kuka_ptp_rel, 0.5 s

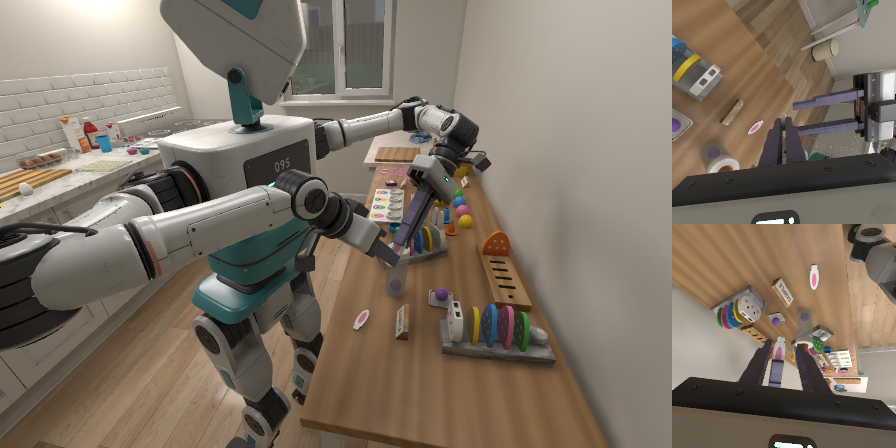R joints 105 50 -96 126 -79 45 1, 397 -6 233, 18 67 -72, -97 25 -1, 44. L joints 104 46 -95 101 134 -66 31, 418 45 243, -16 -66 -74, -24 -70 67, 7. Torso joints 389. Base. Camera 617 -485 591, -50 72 -48, 84 55 -4

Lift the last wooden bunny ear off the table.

R: PTP_REL {A1 3.16, A2 -13.44, A3 -6.12, A4 -2.48, A5 -3.61, A6 10.21, A7 3.28}
L: PTP_REL {A1 2.84, A2 -14.71, A3 -1.47, A4 -15.40, A5 -12.43, A6 -12.56, A7 -19.27}
L: GRIP(0.0)
